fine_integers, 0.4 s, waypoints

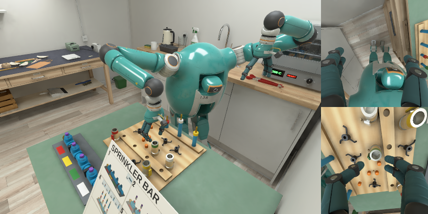R 343 -418 116, 0 0 -100, 26 -97 0, 44, tips 0 -31 145, 12 30 146, -12 30 146. L 325 97 330, 0 0 -100, 0 -100 0, 126, tips 0 75 145, 12 -74 147, -12 -74 147. Base. Camera 899 -597 635, -79 29 -53, 34 94 2
34321,-41785,11580,-31097,-4122,39,4391,0,-3134,14510,1152,2969,14598,-1151,2967,14634,32484,9726,33031,31394,8,-19,12610,0,7514,14544,1151,-7403,14656,-1151,-7403,14656,0,0,0

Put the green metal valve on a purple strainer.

35216,-41890,8200,-31091,-4131,38,3976,0,-2833,14510,1151,2670,14598,-1151,2567,14634,32458,9683,32966,31394,11,-24,12610,0,7514,14544,1151,-7403,14656,-1152,-7403,14656,-21,31,-5
